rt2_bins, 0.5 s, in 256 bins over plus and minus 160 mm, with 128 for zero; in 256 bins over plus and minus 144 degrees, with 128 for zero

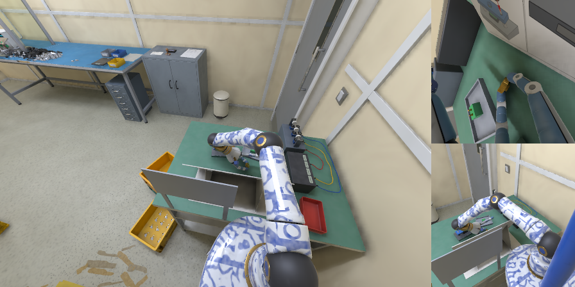R 534 88 23, -3 -76 -65, 3 64 -76, 91, tips 0 -119 121, 19 6 152, -21 8 152. Base. Head 11 49. Camera 17 167 766, 65 13 -75, 20 -98 0

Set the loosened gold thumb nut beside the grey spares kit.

0 128 128 128 128 128 128 121 128 129 129 127 127 128 128 128 128 128 128 128 128 128
